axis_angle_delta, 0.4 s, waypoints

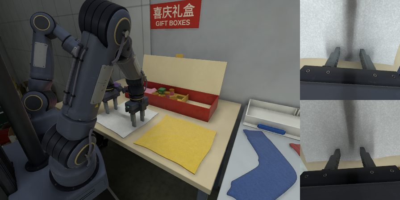R 378 -122 16, 0 0 -100, 99 12 0, 48. L 351 81 16, 0 0 -100, -99 -13 0, 48. Base. Camera -6 -614 433, 62 65 -44, 72 -70 -3

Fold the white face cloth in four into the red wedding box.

right position: 0.0 0.0 -0.3; gripper: 4.0
left position: 0.0 0.1 -0.3; rotation: 0.26 0.75 0.60 0.1; gripper: 4.0
base: 0.0 0.0 0.0
